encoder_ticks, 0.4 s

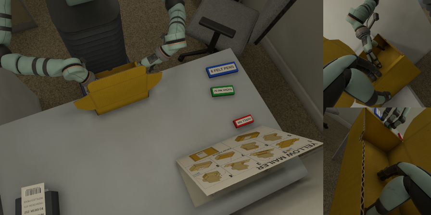R joints 47 37 -53 101 68 -65 23, 467 -41 813, 2 2 -100, 54 84 3, 81, tips 13 -10 103, 17 89 104, 3 89 106. L joints 36 36 -17 96 112 -99 -23, 470 142 881, 2 -16 -99, -5 99 -16, 34, tips 13 -16 104, 18 -62 105, 3 -62 103. Torso joints 244. Base. Camera 958 -45 1760, -32 20 -93, 39 92 6
2585,2473,1446,3199,2820,1310,2309,81,13,-10,103,17,89,104,3,89,106,2461,2454,1850,3135,3328,923,1787,34,13,-16,104,18,-62,105,3,-62,103,244,0,0,2048

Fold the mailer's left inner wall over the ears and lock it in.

2596,2464,1434,3177,2835,1292,2314,80,12,-10,103,17,89,104,0,95,106,2499,2490,1837,3169,3355,909,1849,67,13,0,104,19,-84,105,4,-85,107,243,0,0,2048
